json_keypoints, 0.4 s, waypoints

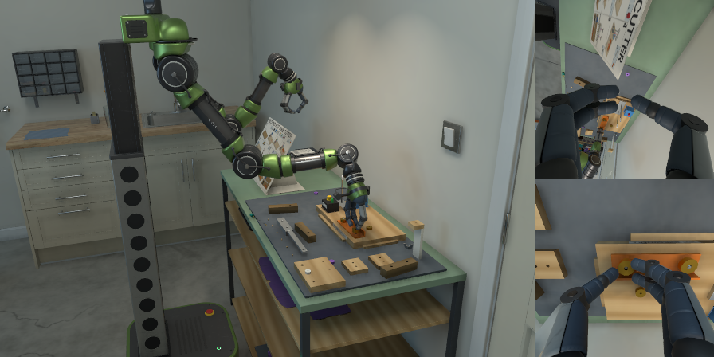R 625 -450 80, 0 0 -100, -9 100 0, 17, tips 0 -17 146, 12 17 147, -12 17 147. L 604 133 358, 3 -12 -99, 97 26 0, 15, tips 0 16 130, 12 -15 131, -12 -16 130. Base. Camera -39 -1781 778, 24 91 -34, 96 -27 -3
{"right": {"points": [624.5, -450.0, 199.6, 626.5, -468.4, 79.6, 623.2, -431.6, 79.6], "thumb": [0.0, -17.1, 146.0], "index": [11.5, 16.8, 146.6], "middle": [-11.5, 16.9, 146.8]}, "left": {"points": [600.6, 147.0, 477.2, 621.0, 137.7, 358.1, 587.4, 128.6, 358.1], "thumb": [0.0, 16.4, 129.8], "index": [11.5, -15.3, 130.5], "middle": [-11.5, -15.7, 130.3]}, "base": [0.0, 0.0, 0.000]}

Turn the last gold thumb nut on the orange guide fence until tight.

{"right": {"points": [624.1, -447.5, 187.6, 624.3, -463.1, 67.8, 624.5, -436.1, 67.4], "thumb": [0.0, -9.2, 144.5], "index": [11.5, 11.1, 145.7], "middle": [-11.5, 10.7, 145.9]}, "left": {"points": [600.6, 147.3, 477.2, 621.3, 138.0, 358.0, 587.1, 128.7, 358.1], "index": [11.5, -15.8, 130.4], "middle": [-11.5, -15.8, 130.3]}, "base": [-0.1, 0.0, 0.000]}
